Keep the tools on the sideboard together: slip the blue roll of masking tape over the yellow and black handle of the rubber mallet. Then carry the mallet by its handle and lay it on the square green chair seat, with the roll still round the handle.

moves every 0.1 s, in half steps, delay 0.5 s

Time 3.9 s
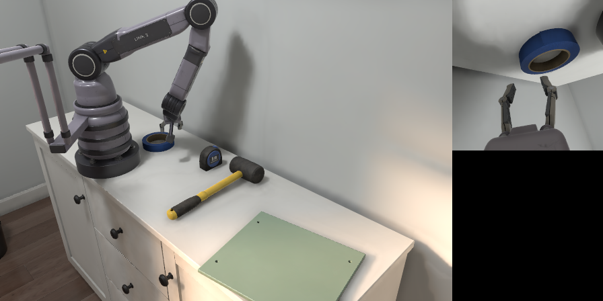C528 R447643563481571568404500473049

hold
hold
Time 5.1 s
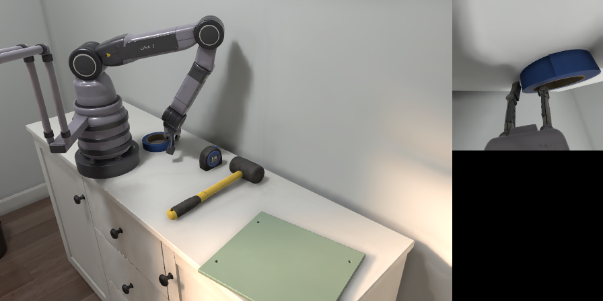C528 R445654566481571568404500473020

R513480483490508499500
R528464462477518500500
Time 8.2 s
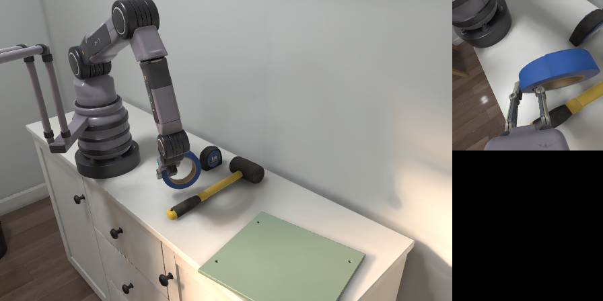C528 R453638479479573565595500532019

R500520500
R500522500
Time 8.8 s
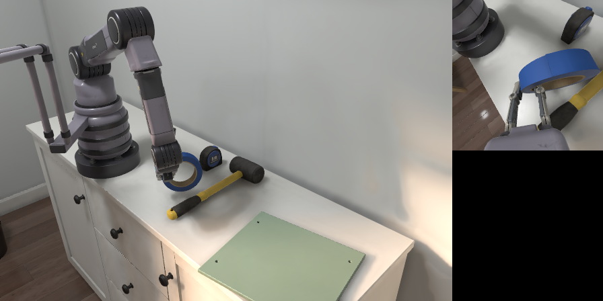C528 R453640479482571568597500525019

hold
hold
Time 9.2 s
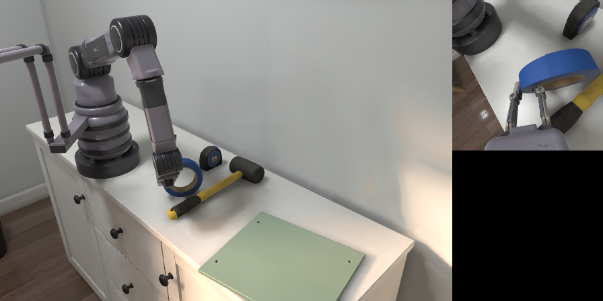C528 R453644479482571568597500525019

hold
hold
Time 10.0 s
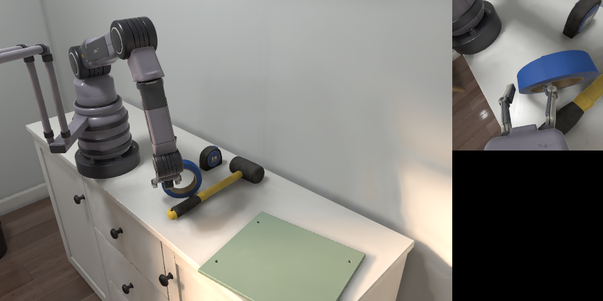C528 R453645479482571568597500525049

R565434519481556492500
R581446538483554495507
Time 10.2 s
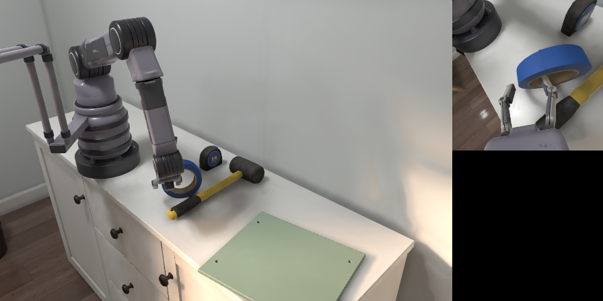C528 R455643474483571569597500524049

R591464552484548497500
R593482558488542499500
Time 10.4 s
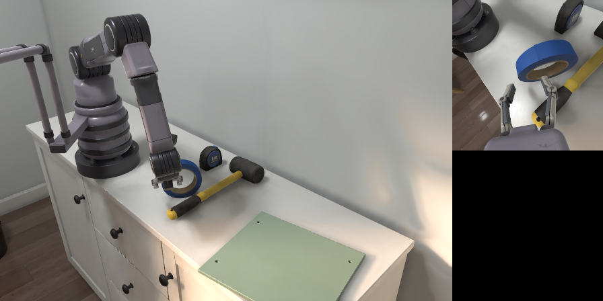C528 R457638470492574567599499514049

R590504562491538502500
R587522561492538506500
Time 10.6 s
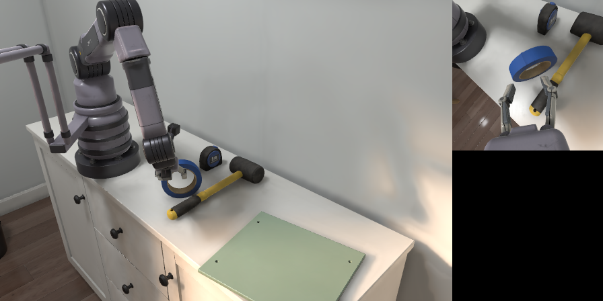C528 R461632470504577564600497498049

R576544553493542510500
R561556543494542513500
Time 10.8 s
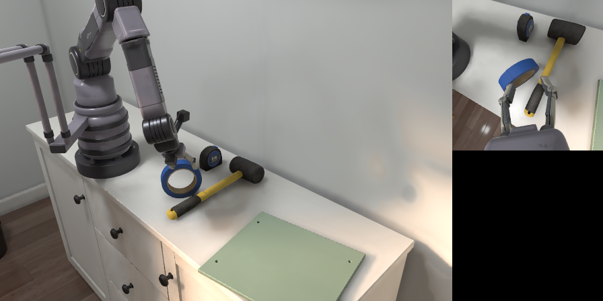C528 R472625475520582554596494475050

R538560528496540513500
R519552514499534512500
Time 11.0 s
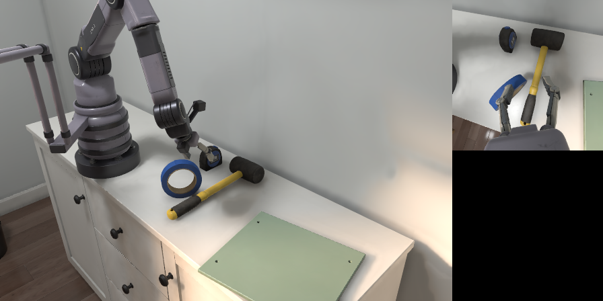C528 R479624480526583549593492464056

R507530504500520508500
R502512501
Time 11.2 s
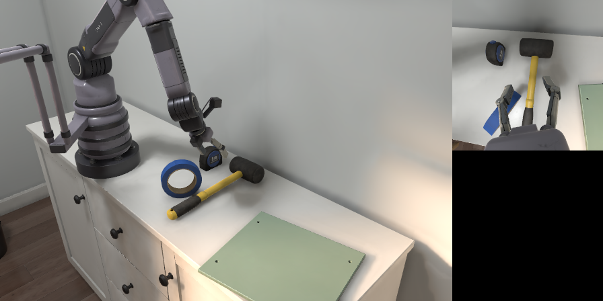C528 R488626486530585543587493452056

hold
hold
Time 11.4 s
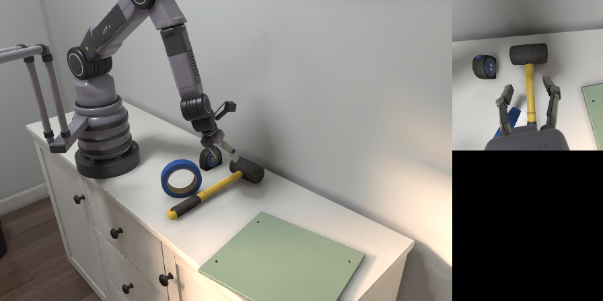C528 R496633491532588534577497436056

R503524505
R505550510
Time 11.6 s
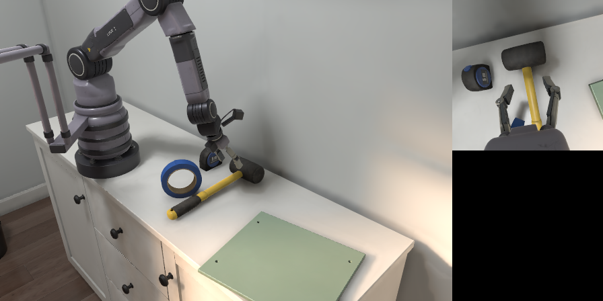C528 R497638492532590531569500428056

R505560512
R505554510
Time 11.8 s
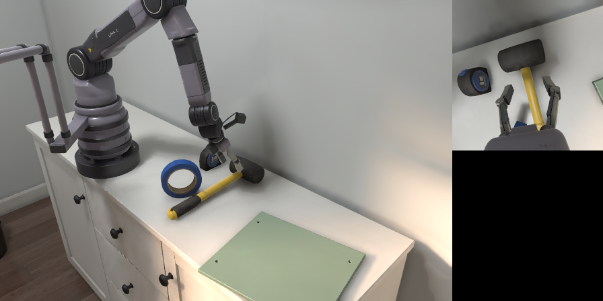C528 R498639492532590530568500427056

R505542506
R503530503
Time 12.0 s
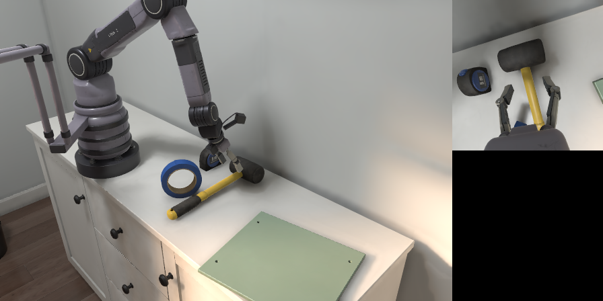C528 R498639492532590530568500427056

R503516503
hold
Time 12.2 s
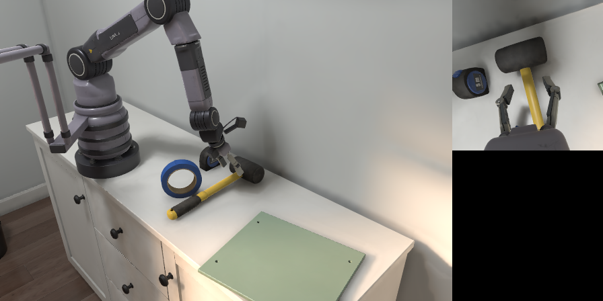C528 R498644493532590530568500427056

R500500500
R498500499500500500460
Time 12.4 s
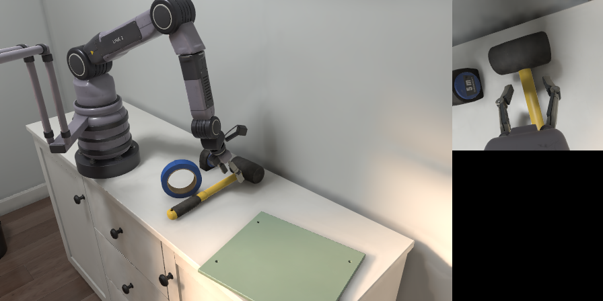C528 R499650494532590530568500427056

R500500500500500500460
R500500500500500500460
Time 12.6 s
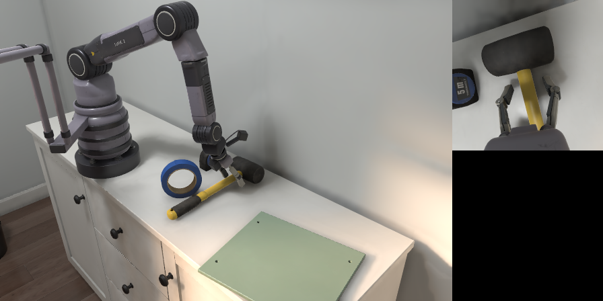C528 R499653495532590530568500427056

R500500500500500500460
R500500500500500500460
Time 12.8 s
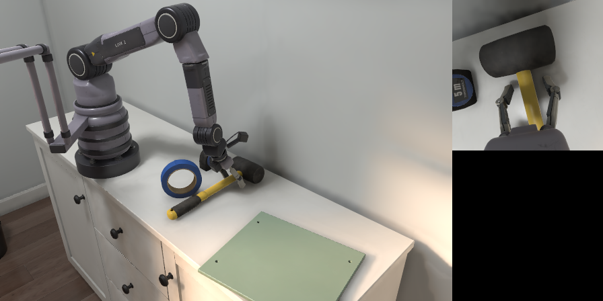C528 R499654495532590530568500427056

R500500500500500500467
hold
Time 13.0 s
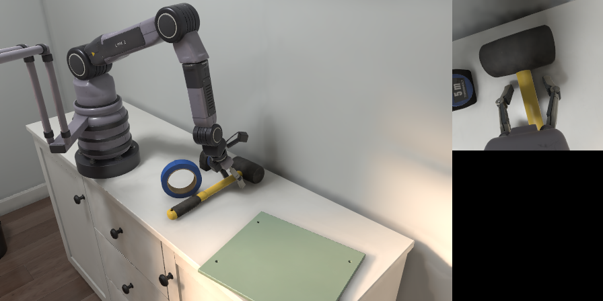C528 R499654495532590530568500427055

hold
hold
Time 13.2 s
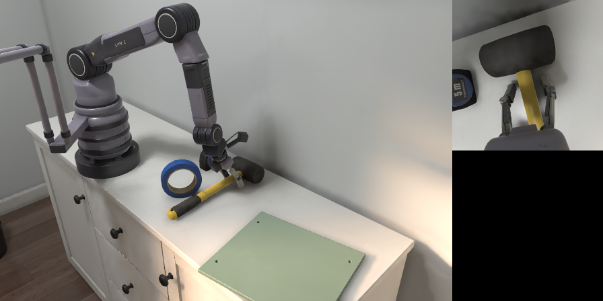C528 R499654495532590530568500427038

hold
R500476500
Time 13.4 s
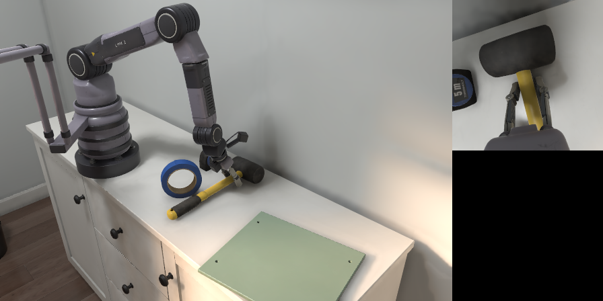C528 R499654495532590530568500427022

R499450502
R499422504
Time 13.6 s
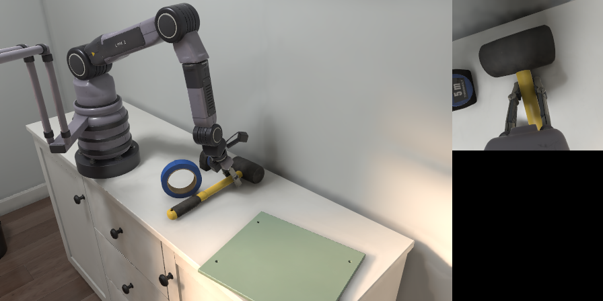C528 R499654495532590530568500427022

R494406507
R490398512500494500500
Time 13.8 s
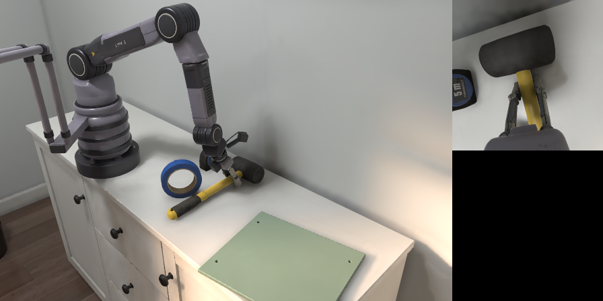C528 R499654495532590530568500427022

R486396521500490500500
R479400529500486500500
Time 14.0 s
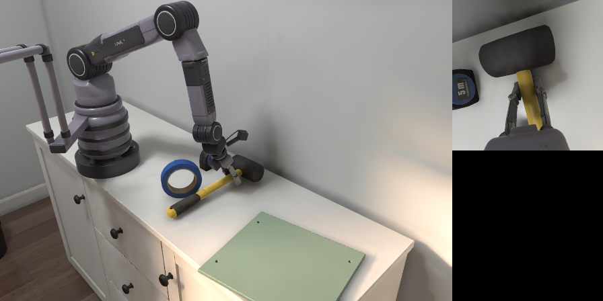C528 R499651495532590530568500427022

R472404538500482500500
R463414550500478500500
